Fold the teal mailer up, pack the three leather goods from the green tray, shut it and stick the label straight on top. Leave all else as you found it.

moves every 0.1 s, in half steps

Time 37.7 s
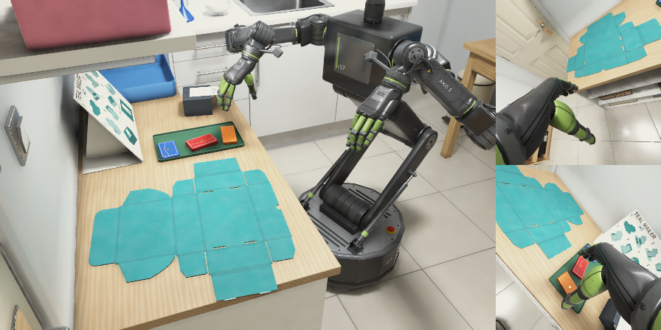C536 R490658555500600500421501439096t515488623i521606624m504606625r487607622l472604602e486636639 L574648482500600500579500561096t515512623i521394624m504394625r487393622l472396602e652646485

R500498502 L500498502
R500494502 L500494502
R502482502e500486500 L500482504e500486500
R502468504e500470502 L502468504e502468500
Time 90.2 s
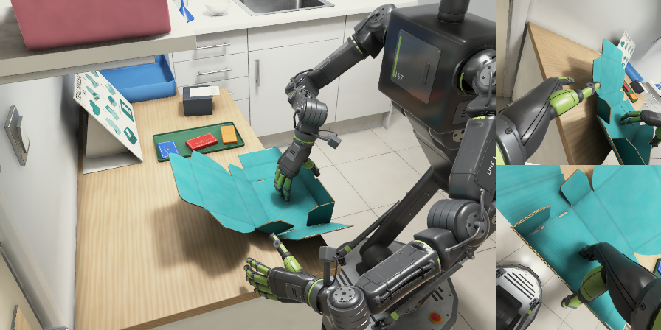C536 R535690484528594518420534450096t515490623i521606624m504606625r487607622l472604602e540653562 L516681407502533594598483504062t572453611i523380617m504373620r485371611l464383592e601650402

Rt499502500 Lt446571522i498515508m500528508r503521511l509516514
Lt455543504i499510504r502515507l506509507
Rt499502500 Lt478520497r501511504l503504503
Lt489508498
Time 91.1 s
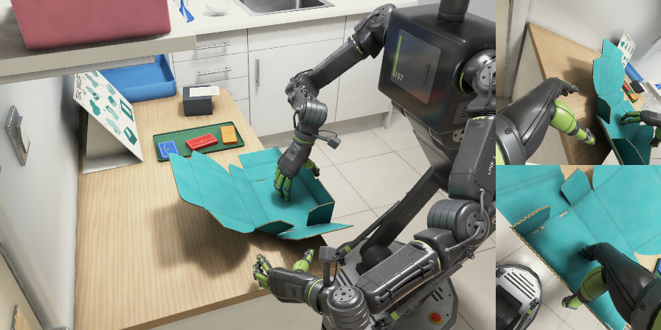C536 R535690484529594518420534450096t515491623i521606624m504606625r487607622l472604602e540653562 L516681407502533594598483504096t515512623i521399626m504393625r488393621l472396602e601650402

L476514544
Rm501499502 L469514560
L469510566
L472506568
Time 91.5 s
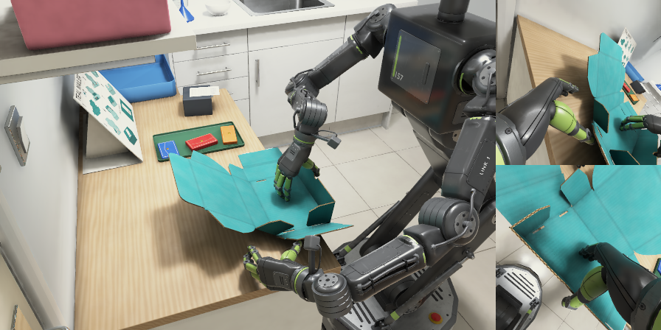C536 R535690484529594518420534450096t516491622i521606624m504606625r487607622l472604602e540653562 L509684419502534594598482504096t515512623i521399626m504393625r488393621l472396602e598653407

L478500568
L483496567
Rm500499503 L485492565t501500500e507514513
L495480560
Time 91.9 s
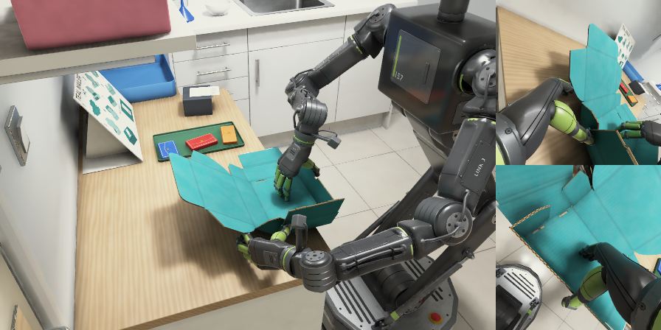C536 R535690484529594518420534450096t516491622i521606624m504606625r487607622l472604602e540653562 L505684433502534594598483504096t514513623i521399626m504393625r488393621l472396602e599657411

L510468551i500495498
Rt499501501 L525462538t502499500i500494498
Rm501500502 L538464525500498502500i500493497
L549470520502498506500
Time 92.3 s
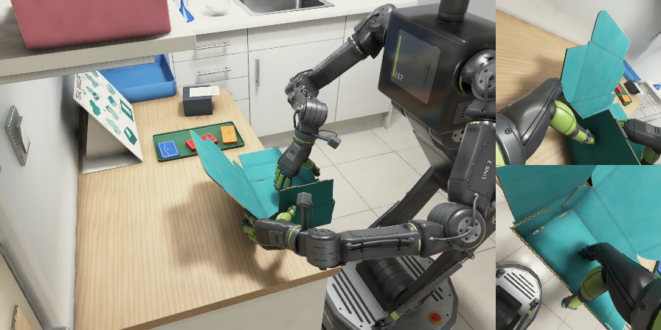C536 R535690484528594518420534450096t516489622i521606624m504606626r487607622l472604602e540653562 L510677441501534594598483505096t515512623i521395624m504393625r488393621l472396602e607661410

Rm501500501 L553476520501500508500i500496498
Rm501500501 L552490522504500506500
Rt499503500 L550502524506496504500
Rt499504501 L536512527510490499500i501496498
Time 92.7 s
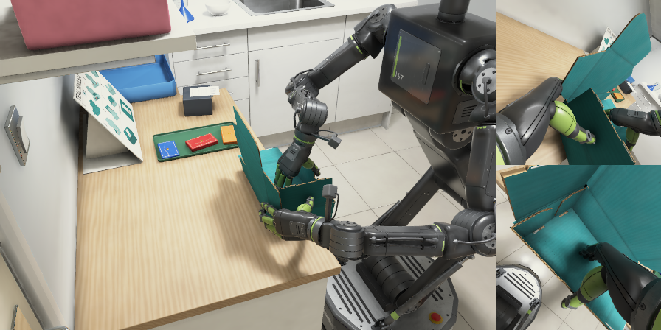C536 R535690484528594518420534450096t515489623i521606624m504606625r487607622l472604602e540653562 L521674445498531595599488507096t515512623i521394624m504393625r488393621l472396602e621664409

Rt499503500 L518518530515486493500
L503522532517484489500t501499500
R507520511 L497526536515486489500i500498499
L495526538507492493500t500497500
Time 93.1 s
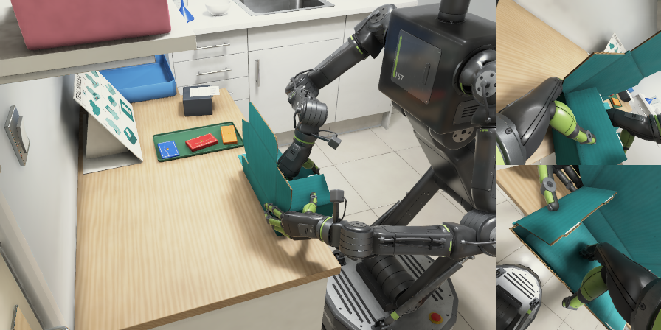C536 R535690484528594519420534450096t515491622i521606624m504606625r487607622l472604602e540653563 L522678450489521597597481515096t517513622i522393624m504393625r488393621l472395602e626668414

Rm501501502 L493526536t499495501
L493524538488502501500t497495501i500499499
L493522536480504502500l499503502
Rt500501501m501502501 L496514528486504501500t495496501i499499499l498504502
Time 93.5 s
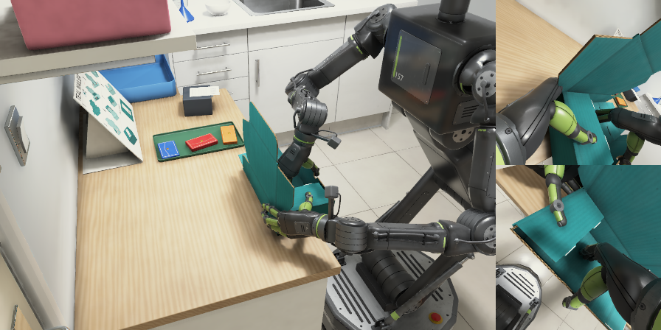C536 R535690484528594519420534450096t514491622i521606624m503604626r487607622l472604602e540653563 L520682454488528595597482517096t519512622i522394624m504393625r488393621l473394601e625669415

Rm502504501 Ll498503502
Rt501502501 L501506516496502500500t495496500l499503502
Rt502504501m503506501 Lt495496500l499501501
Rt502504501m503506500 L501504516i500498499
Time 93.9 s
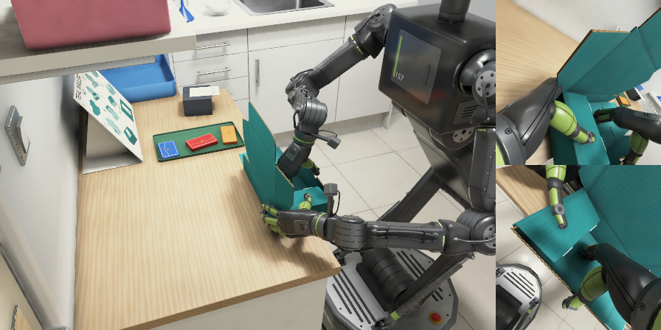C536 R535690484529594519420534450096t514489622i521606624m503604626r487607622l472604602e540653563 L520682455488530595597483518096t517510622i521395624m504393625r488393621l471395602e625669415

Rm503507500 Lt495498500l500502501
Rm503507500
Rt502502501
R511512507m503508500 L499506512t495498500
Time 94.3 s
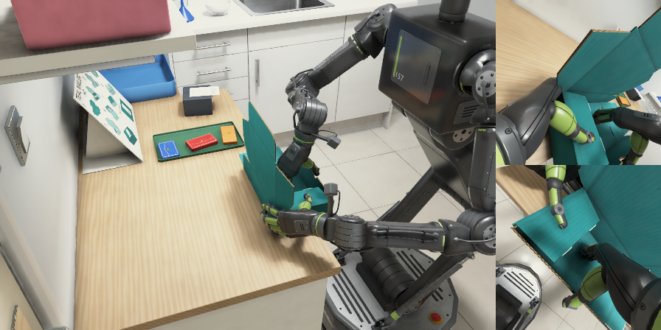C536 R535690484529594519420534451096t515490622i521606624m503604625r487607622l472604602e540653563 L520682455487529595597483518096t516510622i521395624m504393625r488393621l472396602e625669415

R515498509m504508500 L496508506i500497498
R519478508m504507500 L494508500i500496498
R520452506t500498500e487484489
R511422507500490496500t499496500m499497500e462452495 Li500496498
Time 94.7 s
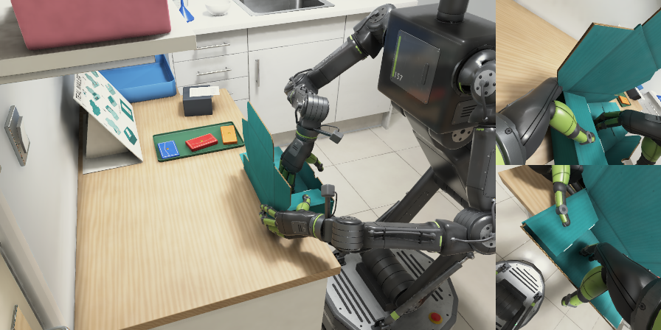C536 R538685486532592521422538451096t516491623i521606624m507612625r487607622l472604602e539652562 L519683455489529595597482517096t516510622i521395625m504393625r488393621l472397603e624669415

R499402512500470498500m497495500e439414509 Li500498499l500499499
R482406519500448498500m497495500e438394525
R466432521498428498500e459414537 Ll500498499
R456456525496416498500 Lt494498500
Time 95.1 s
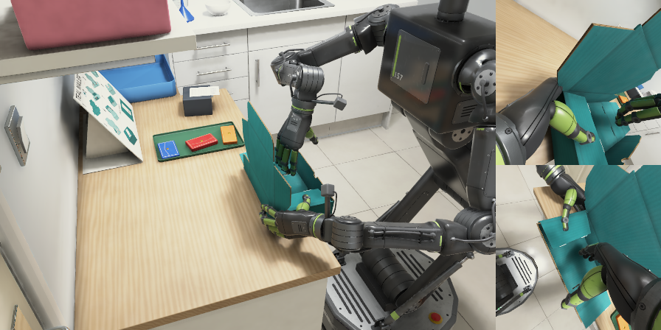C536 R535668489525592529439538430096t515488623i521606624m504607625r487607622l472604602e527633566 L519683455489530595597482517096t516510622i521397625m504393625r488393621l472396602e624668415

R454466526496412500500
R454468526496412502500 Li500495498
R456470527496414500500
R462474523496424500500 Li501494498
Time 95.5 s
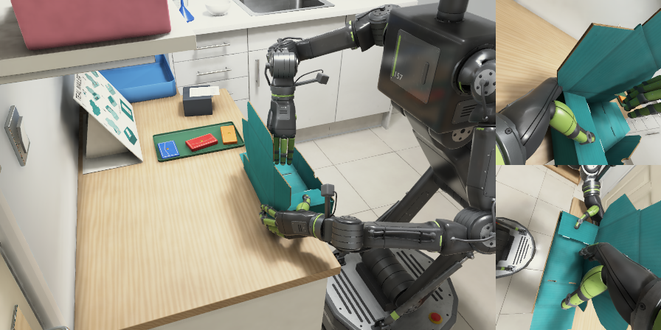C536 R524661494502593536495536407096t515488623i521606624m504607625r487607622l472604602e525626572 L519683455489530595597482517096t516510622i521396625m504393625r488393621l472395602e624668415

R472482518498446502500
R483488511500468502500 Li500498499
R494494505500486500500 Li500501500
Lt494497500i500502501
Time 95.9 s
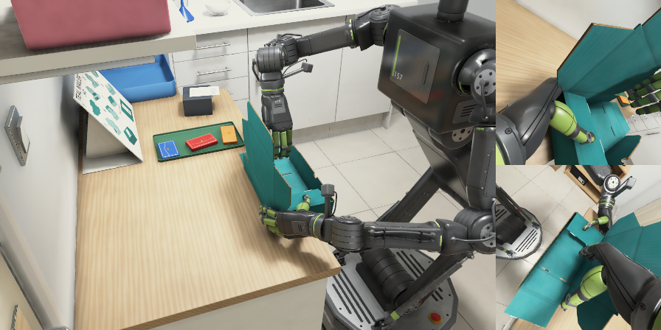C536 R518658497489594533528534410096t515488623i521606624m504607625r487607622l472604602e525624573 L519683455489530595597482517096t516510622i521393624m504393625r488393621l472395602e624668415

hold
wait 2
R502498500 Lt493498500
hold
Rt509505502i501503499m500501500
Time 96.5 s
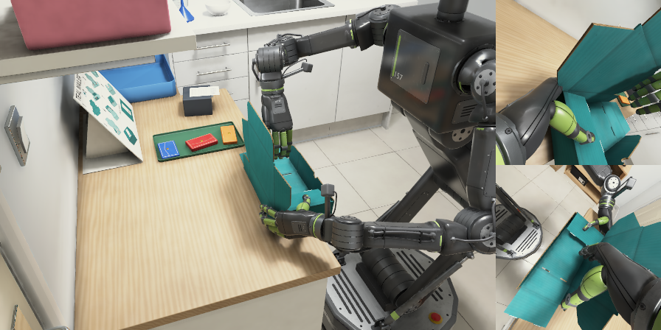C536 R518658497489594533528534410096t515488623i521606624m504607625r487607622l472604602e525624573 L519683455489530595597482517096t516510622i521394624m504393625r488393621l472395602e624668415

Rt540530500i502515493m500510498r500505499l500501500
Rt558560485i503523487m500523495r498515494l497504497
Rt545582464i504527480m501533487r497523488l493512491
Rt502584454i504522480m501532480r496525484l490517485
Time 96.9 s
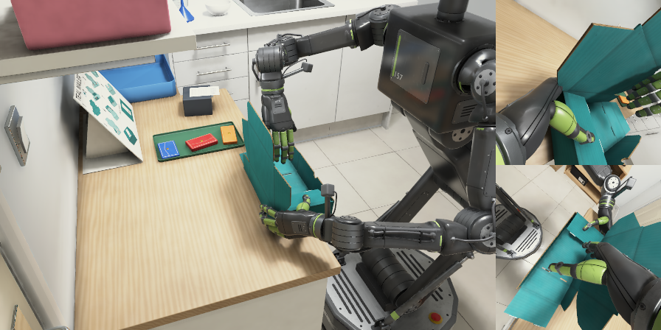C536 R518658497489594533528534410070t576546609i524630610m504631620r486622615l469608600e525624573 L519683455489530595597482517096t515510623i521394624m504393625r488393621l472395602e624668415

Rr497516489l492513488
Rt481526484m500511490r498512490l495506493
Rt489509494m500504496r499508492l497503496
Rt493504498m500502498l499501499
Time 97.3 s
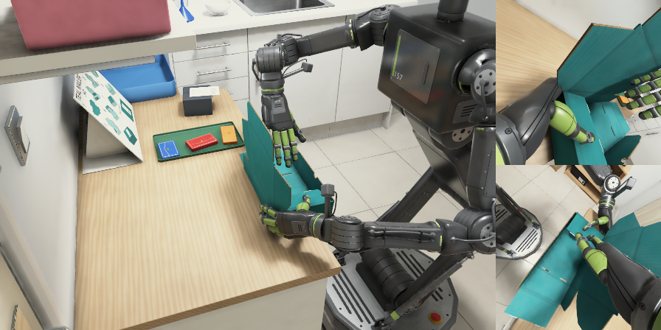C536 R518658497489594533528534410032t559601575i527643597m505653602r483642600l461619590e525624573 L519683455489530595597482517096t515510623i521394624m504393625r488393621l472395602e624668415

Rt496503499l499503497
Rl500501499
Lt494497500
Rl500500499
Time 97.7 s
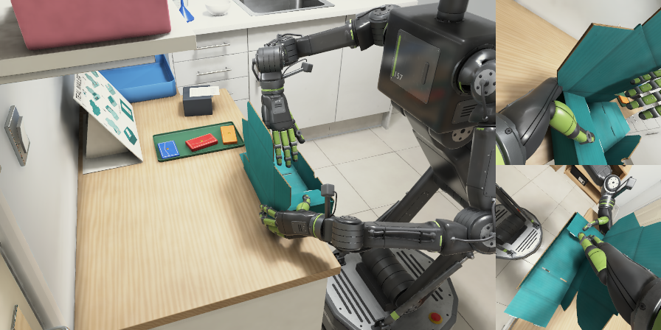C536 R518658497489594533528534410029t556604574i527643597m505654602r482645598l461620589e525624573 L519683455489530595597482517096t515510623i521394624m504393625r488393621l472395602e624668415

hold
Rt501500500l500500499
Rl499504495
Rt501499500
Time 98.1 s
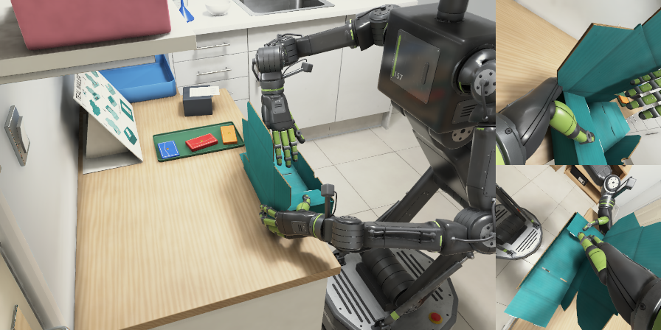C536 R518658497489594533528534410030t557604574i527643597m505654602r482645598l461619590e525624573 L519683455489530595597482517096t515509623i521394624m504393625r488393621l472395602e624668415

Rl499504495
R502500500t499500500
R507512489
R512528471
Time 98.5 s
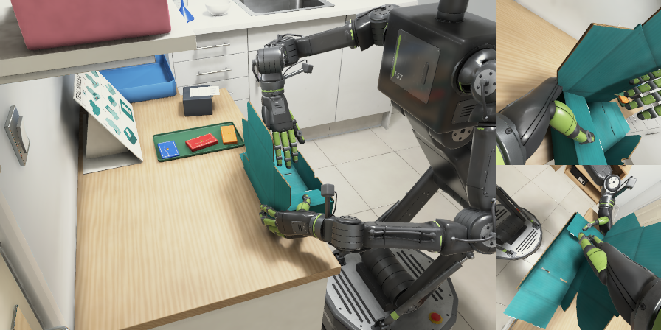C536 R518659496490594533528534410030t556604574i527643597m505654602r482645598l461621588e525624572 L519683455489530595597482517096t515509623i521394624m504393625r488393621l472395602e624668415

R517542459500502500500 Lt495498500
R520554453
R513558469500502502500
R505556492
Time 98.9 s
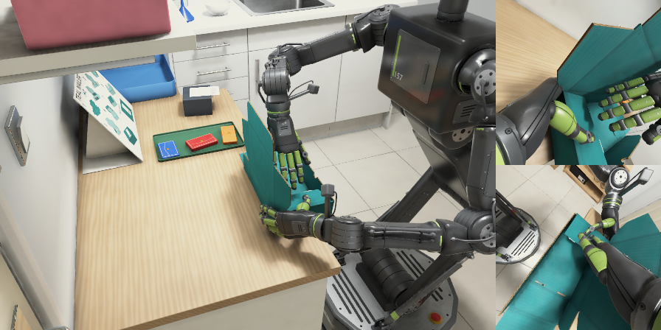C536 R522670487490594533527535410030t555604574i527643597m505654602r482645598l461621588e526630565 L519683455489530595597482517096t516509623i521394624m504393625r488393621l472395602e624668415

R502554500
R502554496
R507548487
R510546479498500500500
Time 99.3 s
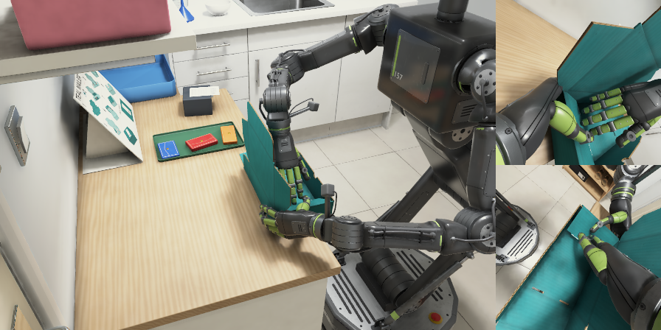C536 R522682486490594532527534410031t555604574i527643597m505655600r482645598l461621588e528636564 L519683455489530595597482517096t514509623i521394624m504393625r488393621l472395602e624668415

R507542485496500500500m499498503
R504538496494500498500 Lt497499500
R502534504494500498500 Lt498499500
R502534506494500500500m500498502
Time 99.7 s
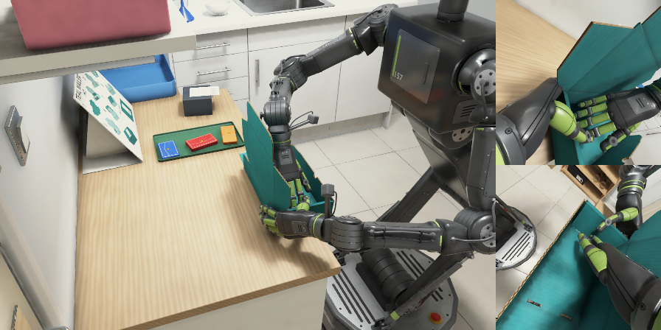C536 R523691484492596528527529408029t555604574i527643597m504653603r482645598l461621588e531640565 L519683455489530595597482517096t514509623i521394624m504393625r488393621l472395602e624668415

R499530510m500498502
R499526512 Lt498499500
R499520512m500501499 Lt499499500
Rm500498501 L500502500
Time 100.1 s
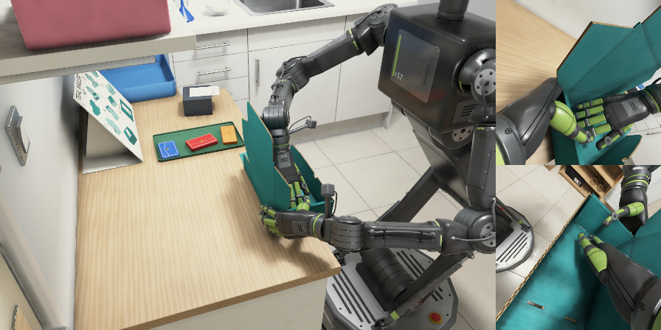C536 R522695485492597524527525407031t555604574i527643597m505656599r482645598l461621588e533643568 L519683455489531595597482517096t514508623i521394624m504393625r488393621l472395602e624668415

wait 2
Rm499495506
Rm499493508
hold
Rm499493508
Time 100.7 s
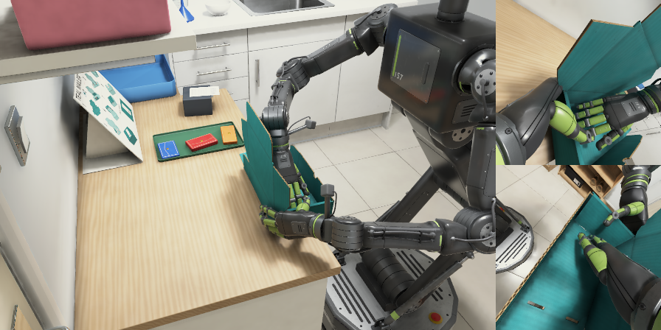C536 R522695485492597523527524407031t555604574i527643597m505656598r482645598l461621588e533643569 L519684455489531595597482517096t515508623i521394624m504393625r488393621l472395602e624668415

Rm499492509
Rm499492509
R502508504m499492510 Lt498499500
Rm499492510
Rm499493509
Rm499493508 L500500498t499494503i500503501m500504500r500504500l501503502
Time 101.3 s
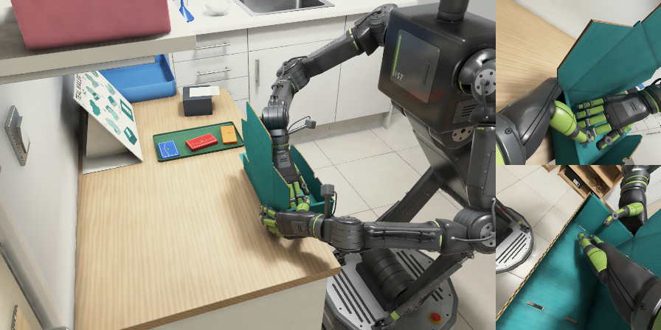C536 R522695485492597522527524407031t555604574i527643597m505655600r482645598l461621588e533643569 L519684455489531595597482517096t516508623i521394624m504394625r488393621l472395602e624668415

R502510504510500501500l500499500 L501494486t499481502i500512501m500512500r500513500l501509505
L501486468t499483501m500513500r500512500
Rm499492509l500499500 L502482446t499490499i500511499m500512500r500512500l500509504
Rl499504495 L508482430500502500500t498492499i500495500m500512500r500512500l500510503
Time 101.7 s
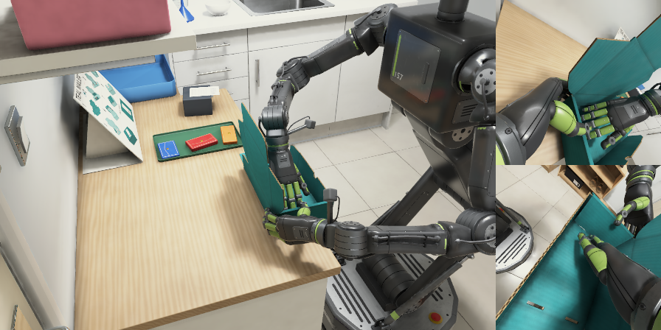C536 R522695485492597522528523407031t555604574i527643597m505655600r482645598l461618591e533643569 L519681448489531595597482517069t517492625i521408625m504408625r488407621l473405607e624667413

L522480424490510505500t498495500m500512500r500512500l500510502
Rm499491509 L540480421475522512500t498496500i500506500m499500500r500504500l500504501
L554474452456538519500t500494500i500513500m500496500
Rm499491510 L563472491442550523500t500499500i500500499m500502500r500502500l500503500
